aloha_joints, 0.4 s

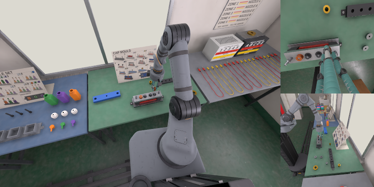R joints 23 -28 43 116 -6 24 -44, 544 -32 134, 1 0 -100, 68 -73 1, 24. Torso joints 872. Base. Head -8 57. Camera 9 159 893, 54 -7 -84, -13 -99 0
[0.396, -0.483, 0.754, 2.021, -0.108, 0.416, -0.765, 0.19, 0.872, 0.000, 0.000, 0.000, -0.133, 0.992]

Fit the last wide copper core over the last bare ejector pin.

[0.414, -0.516, 0.716, 2.148, -0.079, 0.329, -0.733, 0.14, 0.872, 0.000, 0.000, 0.000, -0.134, 0.992]
